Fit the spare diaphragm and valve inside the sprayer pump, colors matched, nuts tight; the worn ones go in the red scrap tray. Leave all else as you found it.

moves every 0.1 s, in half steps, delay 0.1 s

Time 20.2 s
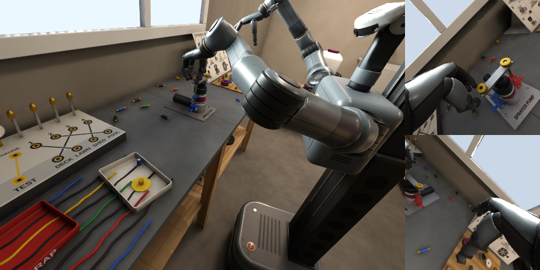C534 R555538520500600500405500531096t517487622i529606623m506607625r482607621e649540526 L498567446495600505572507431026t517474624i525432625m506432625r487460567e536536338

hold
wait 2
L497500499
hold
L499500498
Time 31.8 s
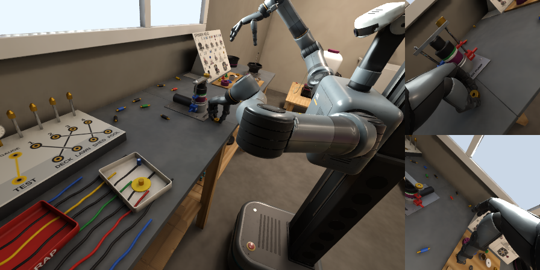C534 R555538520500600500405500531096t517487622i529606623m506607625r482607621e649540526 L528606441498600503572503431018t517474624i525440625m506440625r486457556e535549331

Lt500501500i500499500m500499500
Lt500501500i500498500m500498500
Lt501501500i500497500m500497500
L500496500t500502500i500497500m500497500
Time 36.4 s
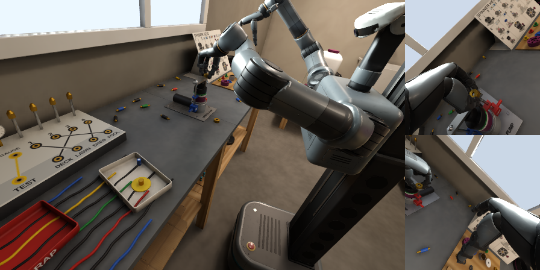C534 R555538520500600500405500531096t517487622i529606623m506607625r482607621e649540526 L512568471491599510565514425016t517473623i525441625m506441624r487460562e535535357

L498498501500464500500r500500497
L498498501501464502500i498529485
L497498499501462502500r500499497
L497500499500462500500
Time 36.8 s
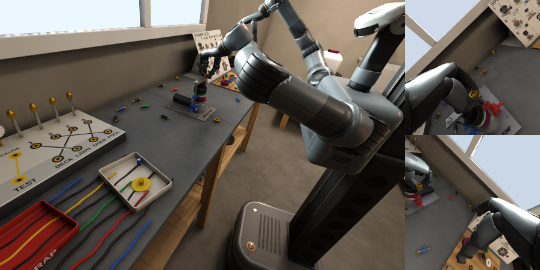C534 R555538520500600500405500531096t517487622i529606623m506607625r482607621e649540526 L512568472488599507582514444015t511473623i524443624m506440624r487460559e536533363

L497498497500462500500e511484532
L497498497501462502500t517450471i498525487m500526484r500499499
L496498495501462502500
L498498494500462500500t521450471m500527483r500499499
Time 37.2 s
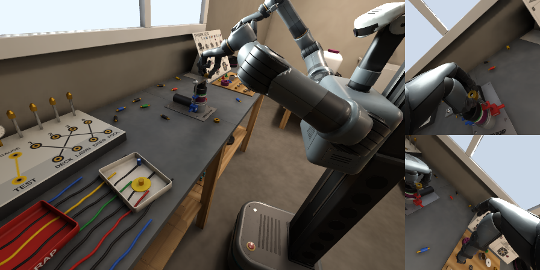C534 R555538520500600500405500531096t517487622i529606623m506607625r482607621e649540526 L512568472486599504594514469014t506472622i524445624m506439625r487458557e538530371

L498498494500460500500
L498498494500462500500t523450470
L498498494498476501500
hold
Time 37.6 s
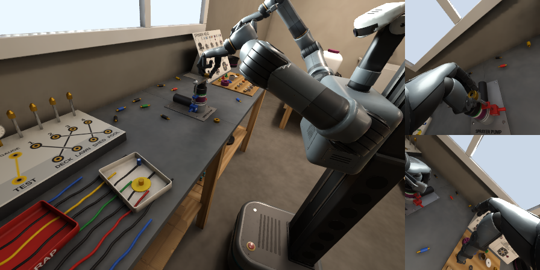C534 R555538520500600500405500531096t517487622i529606623m506607625r482607621e649540526 L511568472486599501599514494015t509473622i524444624m506439625r486457556e541530378

hold
Lt513450470i498529485m500524485
Lt505458480i498524489m500517490
R501500504 L500500506t498485496i499509497m500505497
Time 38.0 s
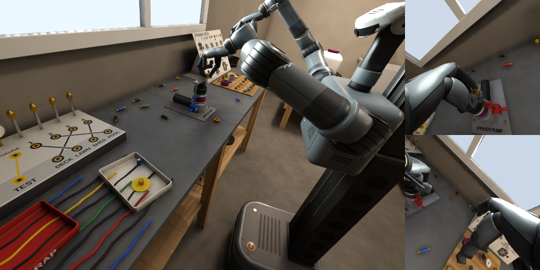C534 R555537520500600500405500531096t517487622i529606623m506607625r482607621e648540526 L511568470486599500599514496014t526472623i525440625m506444623r486457556e541530377

L503498508t494501500i500499500m500497501
Lt494501500i500499500m500496501
Lt497501500i500499500m500497500
L501500504t499501499i500498499m500498499
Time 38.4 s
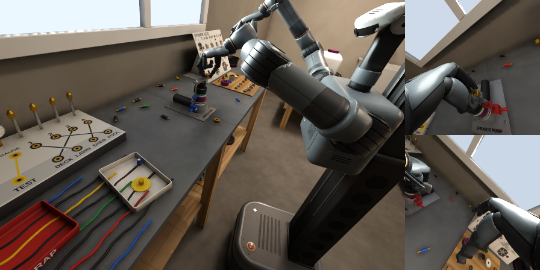C534 R555537520500600500405500531096t517487622i529606623m506607625r482607621e649540526 L511568471485599500599515497020t521476623i525439626m506440625r486457556e541530378

Lt499503499i501493499m500495499r500501502
L500500500t498503500i501493500m500493500r500501505
R499500498 L497500499501502497500t497501501m500493500r500503506
L485498499499514492500t498498501i500498500m500497501r500502506
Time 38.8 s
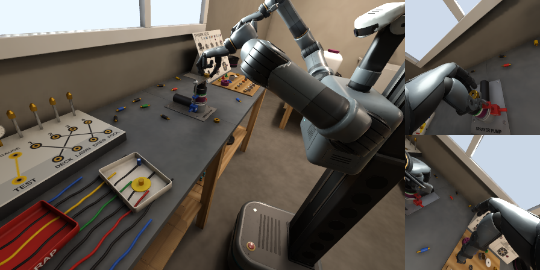C534 R555537520500600500405500531096t517487622i529606623m506607625r482607621e649540526 L511568472486599500599514496029t519478623i525432625m506433624r487459559e541530378

L476498504497528486500t499496500r500501505e492502477
L489498517499532490500r500500504
L507500525501532496500t499492499
L527502522502534499500t499490499
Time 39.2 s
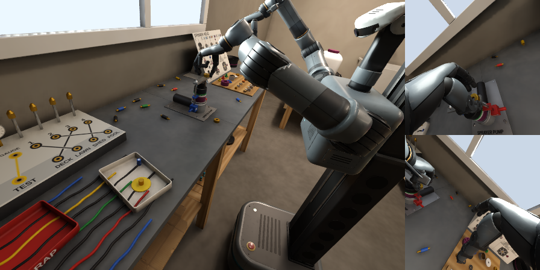C534 R555537520500600500405500531096t517487622i529606623m506607625r482607621e649540526 L510567474493600501597507477033t517481624i525431625m506432625r487460566e540531376

L541502509500536500500t499492499i500501500
L535500484500534500500t500498500
L513500464500532500500t500501500
L495500460502534499500
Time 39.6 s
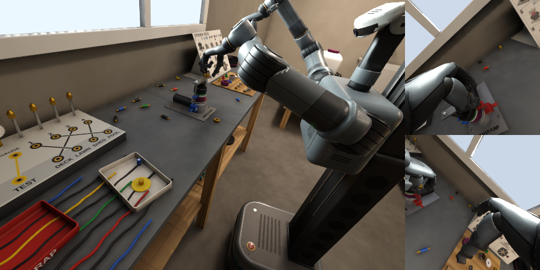C534 R555538520500600500405500531096t517487622i529606623m506607625r482607621e649540526 L516568474493600503588507453026t516472623i525432625m506429626r487460566e537532367

L481502458500532500500m500506498
L478502461499528498500m500509498e492508448
R501498497 L476500468499520498500m500509497
L473500482499510498500
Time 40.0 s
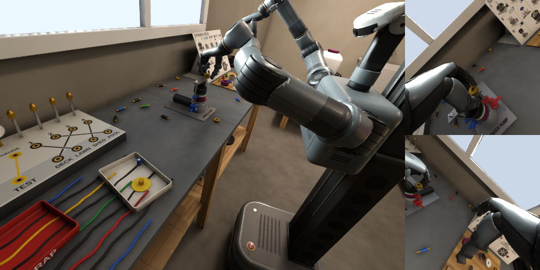C534 R555538520500600500405500531096t517487622i529606623m506607625r482607621e649540526 L512568467494600505574508434029t516474623i526425626m506432625r487460566e535534356

L470498498i499510498m500499500
L479498518500500500500i499508498
L490498533i500501499
L503498535i500498501
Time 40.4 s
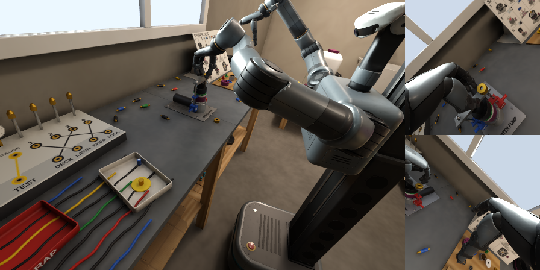C534 R555537520500600500405500531096t517487622i529606623m506607625r482607621e648540526 L507567468495600505573507432024t516474623i525434624m506433624r487460566e535535359

R503500501 L514500533
L526500531t504497500
L536502532t508494500
L546502522t510490500
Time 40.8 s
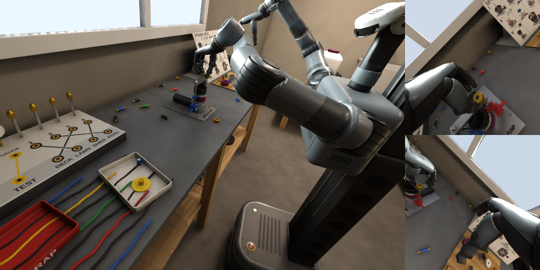C534 R555537519500600501405500531096t517487622i529606623m506607625r482607621e649540526 L510567473495600505573507432035t511483624i525432625m506432624r487460566e536535365

L543504502t508488499e504486492
L521502476500500500500t501497500e500490477
R497496492 L497498461t498500500
L482500462t497502500
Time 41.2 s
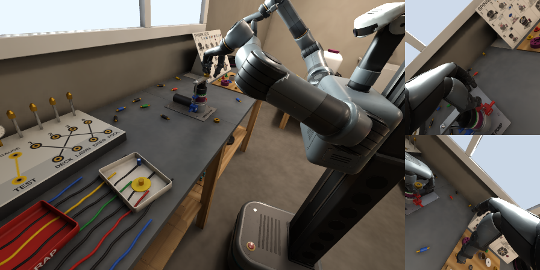C534 R555538521500600500405500531096t517487622i529606623m506607625r482607621e649541526 L517568473494600505572507431025t519473623i525432625m506430625r487460566e535534361

R497500499 L476502466
L478502467m500509498
R501498496 L477500470i500502499m500509498
L472498480i499507498m500507498
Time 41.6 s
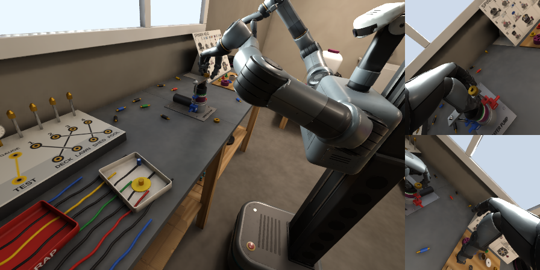C534 R555538521500600500405500531096t517487622i529606623m506607625r482607621e648541527 L513568468495600505572507431030t517474623i526424626m506431625r487460566e535535356

L469498496i499510498m500501500
L479498518i499508498m500498500
L491498535i500501500m500497501
R501502504 L504498537
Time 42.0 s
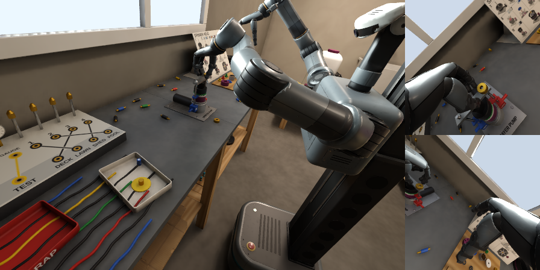C534 R554537520500600500405500531096t517487622i529606623m506607625r482607621e648541527 L507567468495600505573507432024t517474623i525434624m506433624r487460566e535536359

R503500503 L514500533i500498501
L526500531
L538500531t507494500e507488525
L545502521t509489500
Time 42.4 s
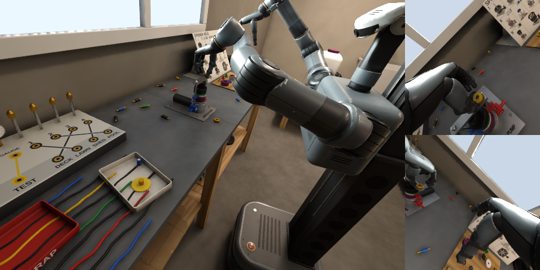C534 R554537519500600501405500531096t517487622i529606623m506607625r482607621e648540526 L510567473495600505573507432035t511483624i525432625m506432625r487460566e536534365

R502502506 L543504502t507488499
L522502478t501497500
L497498461t499501500
R498498494 L482498462t498502500
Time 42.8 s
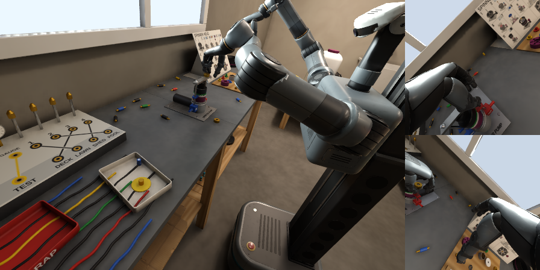C534 R555538521500600500405500531096t517487622i529606623m506607625r482607621e649540526 L517568473495600505572507431025t519472624i525432625m506430625r487460566e535534362

R497500497 L476502466m500506499
L476502468t499501500m500510498
L474500469m500510497
L471500478i499507499m500507497
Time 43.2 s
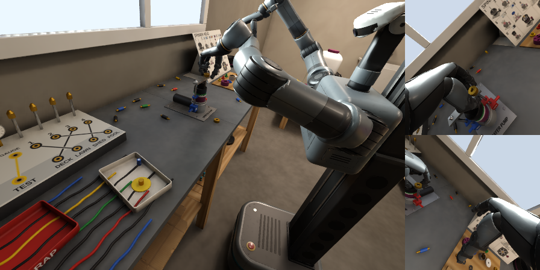C534 R555538521500600500405500531096t517487622i529606623m506607625r482607621e649541526 L513568468495600505572507431030t517474624i526425626m506431625r487460566e534535356

L471498495i499510499m500501500
L479498518i499507499m500498501
L491498537i500501500m500497501e505490534
R501502504 L505498539i500498500e506490536
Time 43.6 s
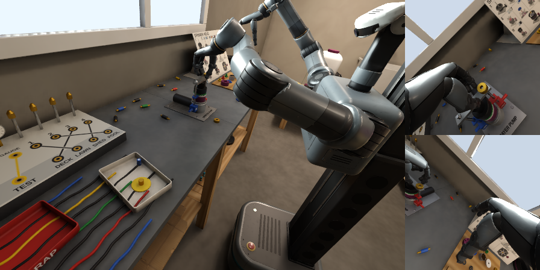C534 R554537520500600500405500531096t517487622i529606623m506607625r482607621e648541526 L507567468495600505573507432024t517475624i525434625m506434624r487460566e535535359

R503500503 L516498535
L526498531
L536500530t507493500
L545502521t509489499
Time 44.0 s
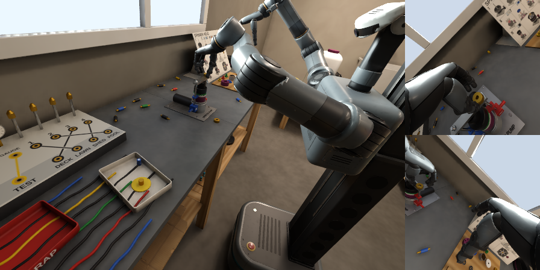C534 R554537519500600501405500531096t517487622i529606623m506607625r482607621e649540526 L510567473495600505573507432036t511484624i525432625m506432624r487460566e536534365

R502502506 L543502502t507487499
L521500476t501497499
R499496492 L497500461t499501500
R497498492 L482500462t498503500
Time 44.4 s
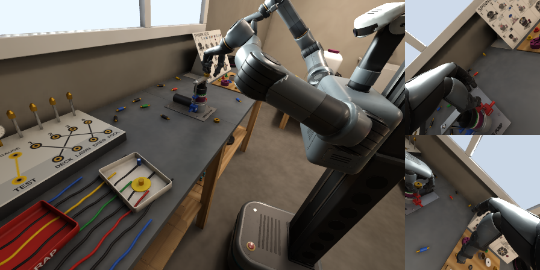C534 R555538521500600500405500531096t517487622i529606623m506607625r482607621e649540526 L517567473494600505572507431025t519472623i525432625m506430625r487460566e535534362

L476502466
R497500497 L476502468m500509498
L476500468m500510498e500496477
L472500480t499500500i499507499m500507498
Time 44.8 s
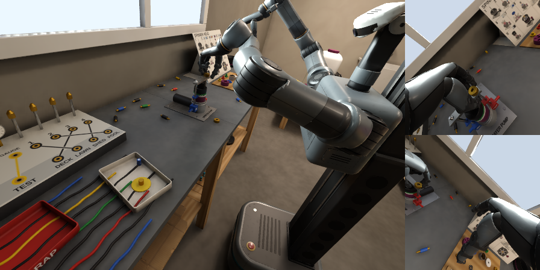C534 R555538520500600500405500531096t517487622i529606623m506607625r482607621e648541527 L513567468495600505572507431031t517474623i526425626m506431625r487460566e535535356

L470498493i499510499m500501500
L482500502i499508498m500498500
R501500504 L494500506i500501500m500497501
hold
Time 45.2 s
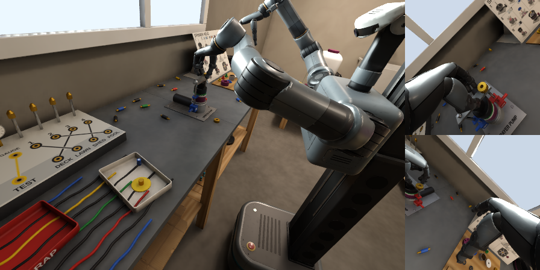C534 R554538520500600500405500531096t517487622i529606623m506607625r482607621e648541526 L508567466495600505573507432025t517475623i525434624m506433624r487460566e535535356

R503500501
Li500499500
Li500499500
L501500504
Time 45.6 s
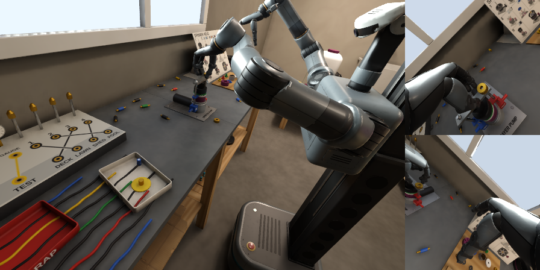C534 R555538520500600500405500531096t517487622i529606623m506607625r482607621e649540526 L508567466495600505573507432026t517475623i525433625m506432625r487460566e535535356

L499500515
L497498528
R499500498 L503498533
L513498531
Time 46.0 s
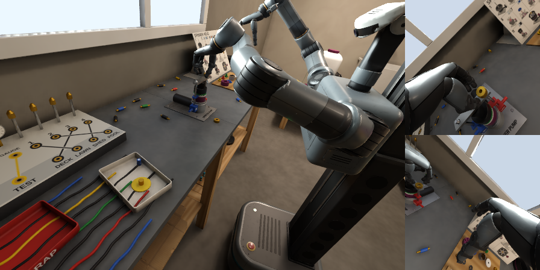C534 R555538520500600500405500531096t517487622i529606623m506607625r482607621e649540526 L507567470495600505573507432028t515476623i525432625m506432625r487460566e535535361

L526500531t503496500
L536500530t507493500
R504500507 L545502521t509489500
L543504502t507488499
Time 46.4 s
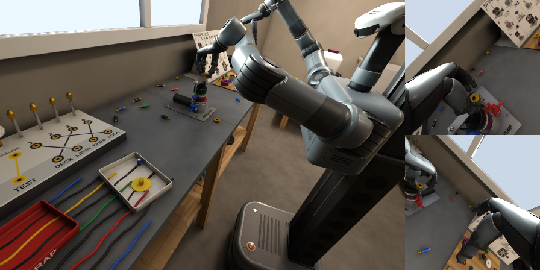C534 R555537520500600500405500531096t517487622i529606623m506607625r482607621e649540526 L513567475495600505572507431031t515479624i525432625m506432625r487460566e536534365

R500500500 L522502478t501497500e499494477
R497498492 L497500461t499501500e498492465
L483498464e497498467
R497500499 L476502466t498502500
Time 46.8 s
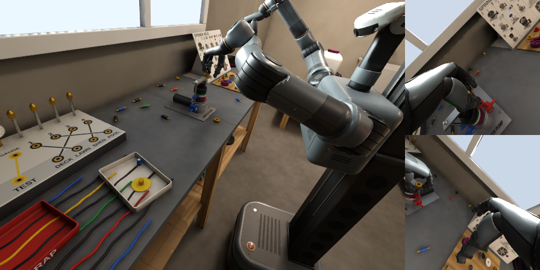C534 R555538520500600500405500531096t517487622i529606623m506607625r482607621e649540526 L517567472494600505572508431029t518473624i525432625m506425626r487460566e535533360

L476502466t499501500m500510498
L474500469m500510497
L472500480i499507499m500508498
L472498497i499510499m500501500
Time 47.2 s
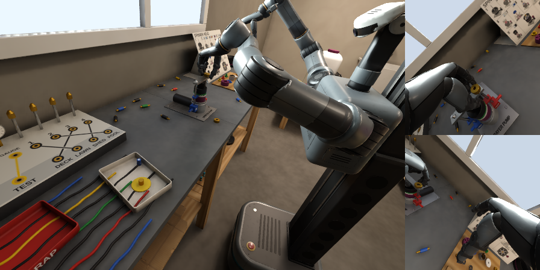C534 R555538520500600500405500531096t517487622i529606623m506607625r482607621e649540526 L511567466495600505572507431029t517474624i526425626m506434624r487460566e535535355

L479498520i499508499m500498501
L491498535i500501500m500497501
L504498537
R503500501 L515498533i500498500
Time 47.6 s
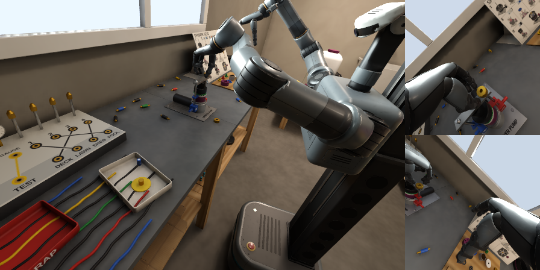C534 R554538520500600500405500531096t517487622i529606623m506607625r482607621e648540526 L507567470495600504573507432026t516476624i525434625m506433625r487460566e535535361

L526498531m500499500
R503500503 L536500532t507493500i500499500
L543502521t509489499e505490509
R502502506 L542504500t506488499
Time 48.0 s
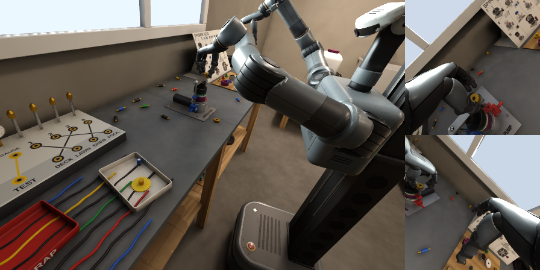C534 R555537520500600500405500531096t517487622i529606623m506607625r482607621e649540526 L513567475495600505572507431030t516479624i525432625m506432625r487460566e536534365

R499500498 L521502476t501497499
R497496492 L497498461t498501500
L482498462
R497500499 L476502466m500506498
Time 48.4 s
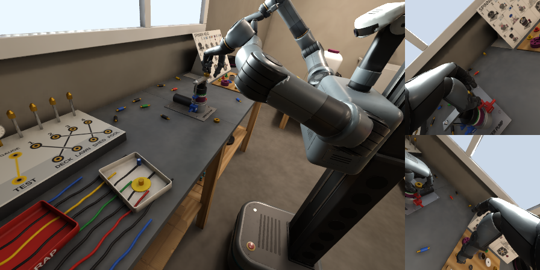C534 R555537520500600500405500531096t517487622i529606623m506607625r482607621e649540526 L517567472494600505572508431028t518473623i525432625m506425626r487460566e535534360

R499500496 L476502468m500510497
L476500468m500510497
L472498480i499507499m500507498
L470498498i499510498m500500501
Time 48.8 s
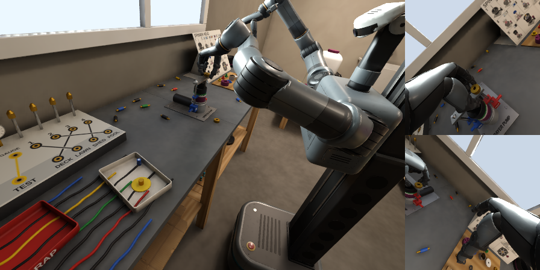C534 R555538520500600500405500531096t517487622i529606623m506607625r482607621e648541526 L511567466495600505572507431028t517474623i526425626m506434624r487460566e535535355

L479498518i499508498m500498501
R501500504 L493498534i500501500m500497501e504494530
L504498537
R503500501 L514498533i500498501
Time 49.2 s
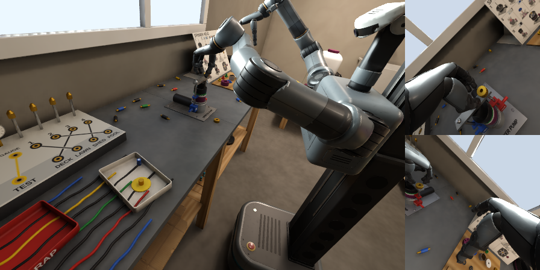C534 R554538520500600500405500531096t517487622i529606623m506607625r482607621e648541526 L507567470495600505573507432026t516476624i525434624m506433624r487460566e535535361

L526500531t503497500
R503500503 L538502531t507494500i500499500
L546502522t509489500
L542504500t506489499
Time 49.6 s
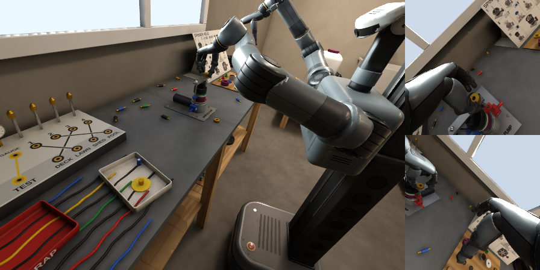C534 R555537520500600500405500531096t517487622i529606623m506607625r482607621e649540526 L513566475495600505572507431030t516478624i525432625m506432625r487460566e536534365

L521502476t501497499
R497498492 L496500459t498501500
L482498462e498494465
R497500499 L476502468e500494468
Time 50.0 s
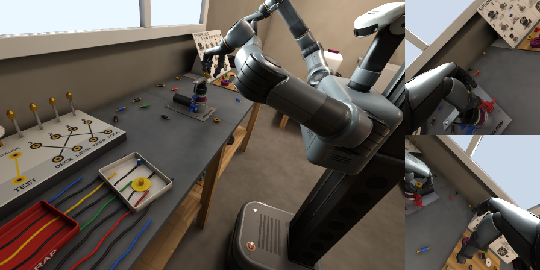C534 R555538520500600500405500531096t517487622i529606623m506607625r482607621e649540526 L516567471494600505572508431029t518473623i525432625m506424626r487460566e535534360

L479502471m500509498e498502475
L478502472t500501500m500509498
L474500481i499508499
L475500500i499510499m500500499
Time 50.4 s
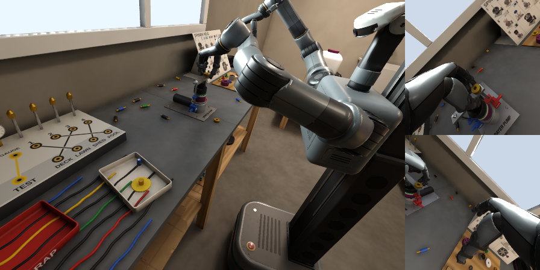C534 R555538520500600500405500531096t517487622i529606623m506607625r482607621e648541526 L511567466495600505573507432028t517474624i526426625m506434624r487460566e535534355

L493498515497500499500i499507499m500498501
L511500526497500497500i500501500m500497501
L519498525497500497500i500498500
R503500501 L517500519497500497500
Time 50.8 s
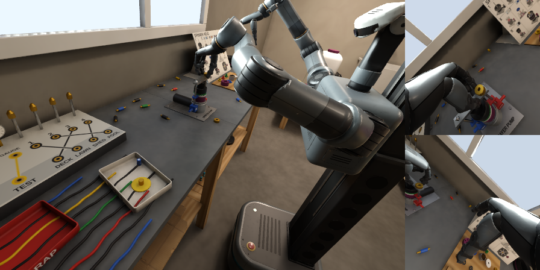C534 R555538520500600500405500531096t517487622i529606623m506607625r482607621e648541526 L510567469496600503573505431025t517475624i525434625m506432625r487460566e535534360

L510500509
L503500503
R499498498
L499500498
